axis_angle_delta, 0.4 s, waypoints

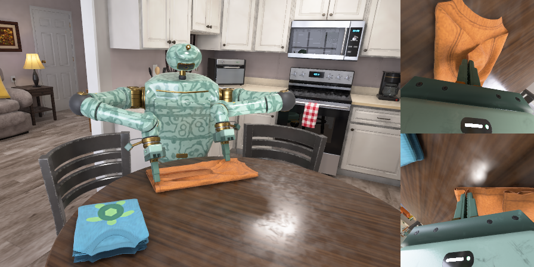R 539 -120 947, 46 14 -88, -84 -24 -48, 3. L 394 176 963, 38 11 -92, 88 25 40, 3. Base. Camera 1459 -98 1419, -94 14 -30, 13 99 4

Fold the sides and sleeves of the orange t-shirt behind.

right position: -0.1 0.0 -0.3; rotation: 0.09 -1.00 0.00 1.1; gripper: 0.0
left position: -0.3 0.0 -0.9; rotation: 0.16 -0.99 -0.01 1.1; gripper: 0.4
base: 0.0 0.0 0.0
